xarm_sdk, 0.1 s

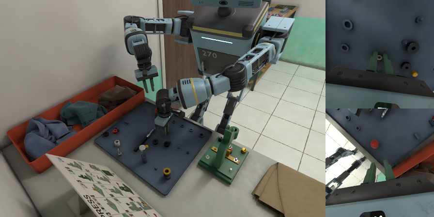R 499 -196 160, 0 12 -99, 84 -53 -6, 23. L 591 -26 17, 0 0 -100, 98 17 0, 14. Base. Camera 1079 383 701, -58 -50 -64, -62 78 -5
right.set_servo_cartesian([499.1, -196.0, 160.1, -176.3, -6.0, 57.4])
right.set_gripper_position(179)
left.set_servo_cartesian([590.7, -26.0, 16.9, 179.8, 0.1, 100.1])
left.set_gripper_position(107)
base.move(0.0, 0.0, 0.0)

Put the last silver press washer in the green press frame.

right.set_servo_cartesian([499.4, -195.9, 160.0, -176.2, -6.0, 57.4])
left.set_servo_cartesian([591.6, -25.5, 16.0, 179.6, 0.1, 100.2])
left.set_gripper_position(0)
base.move(0.1, 0.1, 0.0)
